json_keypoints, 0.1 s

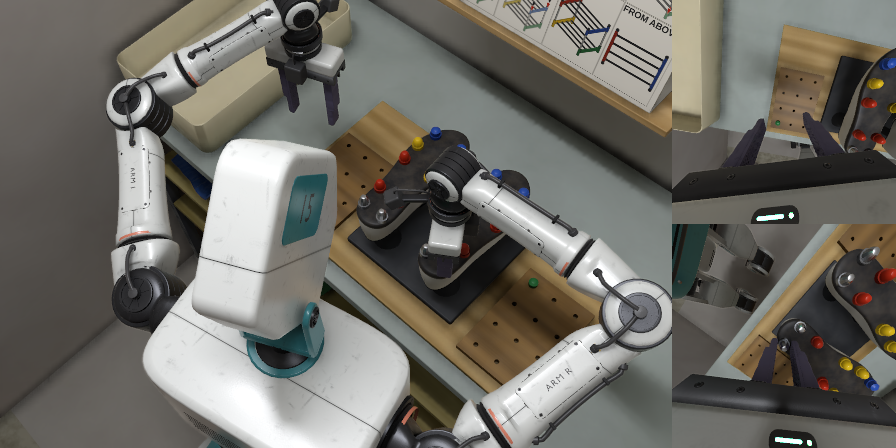R 381 -82 184, 0 0 -100, 94 33 0, 24. L 528 269 221, 0 0 -100, 10 -99 0, 70. Base. Camera -190 -328 1344, 40 33 -85, 52 -85 -8
{"right": {"points": [381.2, -82.4, 304.5, 360.4, -89.4, 184.5, 401.9, -75.0, 184.5]}, "left": {"points": [528.8, 268.1, 341.4, 533.0, 223.8, 221.2, 523.9, 313.3, 221.6]}, "base": [0.0, 0.0, 0.000]}

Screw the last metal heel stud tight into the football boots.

{"right": {"points": [381.5, -82.4, 304.6, 366.2, -98.2, 184.6, 396.4, -66.3, 184.6]}, "left": {"points": [528.7, 268.1, 341.3, 533.0, 223.8, 221.1, 523.8, 313.3, 221.5]}}
